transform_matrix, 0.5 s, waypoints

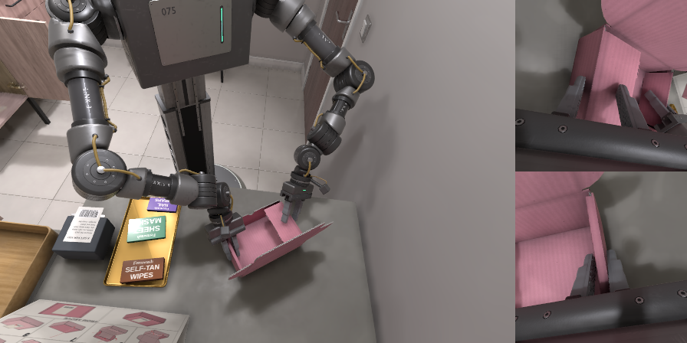R 590 -105 35, 62 -1 -79, 0 -100 1, 17. L 581 107 78, 49 -45 -75, 0 -86 52, 44. Base. Camera 832 -241 874, -47 35 -81, 49 87 9
right matrix: 0.785 -0.001 0.619 0.590 0.008 -1.000 -0.011 -0.105 0.619 0.014 -0.785 0.035; gripper: 0.017
left matrix: 0.874 -0.004 0.485 0.581 0.247 -0.856 -0.453 0.107 0.418 0.517 -0.748 0.078; gripper: 0.044
base: 0.000 0.000 0.000

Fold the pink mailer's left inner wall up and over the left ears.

right matrix: 0.790 -0.005 0.614 0.591 0.023 -0.999 -0.038 -0.105 0.613 0.044 -0.789 0.029; gripper: 0.011
left matrix: 0.813 -0.007 0.582 0.587 0.134 -0.971 -0.199 0.102 0.566 0.239 -0.789 0.062; gripper: 0.037
